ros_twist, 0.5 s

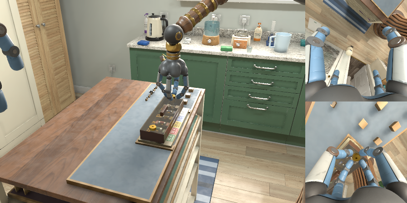R 567 -313 104, 0 0 -100, -99 -15 0, 34, tips 0 -27 178, 27 0 178, 0 26 179, -27 0 178. L 522 552 511, 0 0 -100, 0 -100 0, 195, tips 0 110 179, 110 0 179, 0 -110 179, -110 0 179. Base. Camera 92 719 664, 44 -77 -46, -87 -48 -2

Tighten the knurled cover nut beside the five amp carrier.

right_twist: {linear: {x: -0.001, y: -0.004, z: 0.000}, angular: {x: 0.00, y: 0.00, z: -0.18}}
right_gripper: {position: 0.025}
right_thumb: {thumb_x: 0.000, thumb_y: 0.008, thumb_z: 0.000}
right_index: {index_x: -0.008, index_y: 0.000, index_z: 0.000}
right_middle: {middle_x: 0.000, middle_y: -0.010, middle_z: 0.000}
right_ring: {ring_x: 0.008, ring_y: 0.000, ring_z: 0.000}
left_twist: {linear: {x: 0.000, y: 0.000, z: 0.000}, angular: {x: 0.00, y: 0.00, z: 0.00}}
left_gripper: {position: 0.195}
left_thumb: {thumb_x: 0.000, thumb_y: 0.000, thumb_z: 0.000}
left_index: {index_x: 0.000, index_y: 0.000, index_z: 0.000}
left_middle: {middle_x: 0.000, middle_y: 0.000, middle_z: 0.000}
left_ring: {ring_x: 0.000, ring_y: 0.000, ring_z: 0.000}
cmd_vel: {linear: {x: 0.000, y: 0.000}, angular: {z: 0.000}}
